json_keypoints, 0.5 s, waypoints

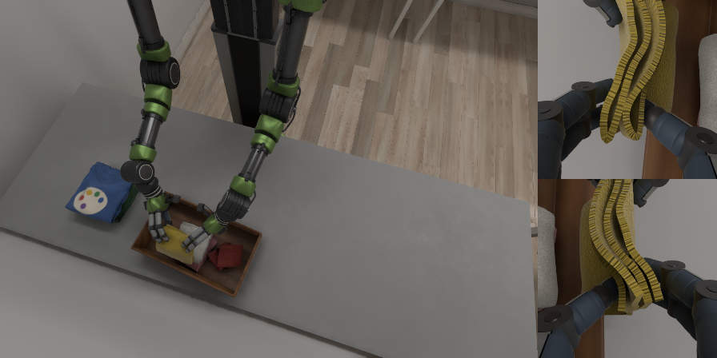R 677 -55 966, 82 49 -29, 34 -1 94, 9, tips 0 -7 147, 12 17 148, -12 21 147. L 681 36 965, 78 -56 -28, -33 1 -94, 8, tips 0 8 146, 12 -15 149, -12 -18 147. Base. Camera 683 307 1835, -33 -9 -94, -28 96 1
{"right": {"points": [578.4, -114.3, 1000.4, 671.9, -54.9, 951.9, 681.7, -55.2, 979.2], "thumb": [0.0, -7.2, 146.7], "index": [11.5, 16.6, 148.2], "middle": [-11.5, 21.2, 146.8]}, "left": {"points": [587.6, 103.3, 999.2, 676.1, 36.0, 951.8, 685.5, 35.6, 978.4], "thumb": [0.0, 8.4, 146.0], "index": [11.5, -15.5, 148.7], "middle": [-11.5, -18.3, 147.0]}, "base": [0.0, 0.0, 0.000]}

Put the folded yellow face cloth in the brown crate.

{"right": {"points": [591.9, -114.9, 975.7, 688.6, -56.8, 933.6, 695.2, -57.1, 953.5], "thumb": [0.0, 0.8, 143.5], "index": [11.5, 6.7, 145.7], "middle": [-11.5, 16.9, 145.6]}, "left": {"points": [605.0, 103.5, 975.2, 694.6, 34.7, 933.3, 701.0, 34.2, 952.9], "thumb": [0.0, 0.7, 143.0], "index": [11.5, -5.5, 145.4], "middle": [-11.5, -13.0, 145.2]}, "base": [0.3, 0.7, 0.000]}
